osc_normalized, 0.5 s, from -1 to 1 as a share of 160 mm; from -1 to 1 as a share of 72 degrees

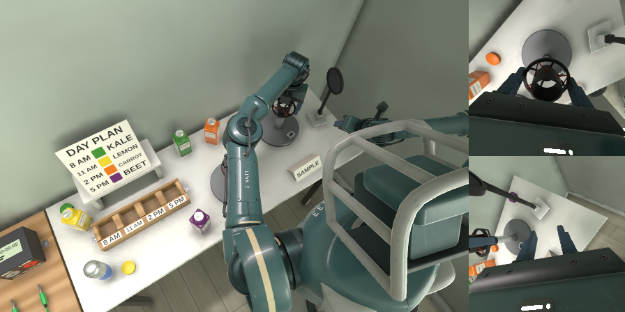R 422 -238 138, 58 -2 -82, -49 -81 -33, 41. L 548 -65 144, -1 1 -100, -56 -83 0, 82. Base. Camera 3 292 1040, 41 -14 -90, -28 -96 2

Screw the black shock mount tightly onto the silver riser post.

[0.000, 0.000, 0.000, 0.000, 0.000, 0.000, 0.26, -0.014, -0.006, -0.002, -0.011, -0.005, -0.812, -0.43, 0.000, 0.000, 0.000]
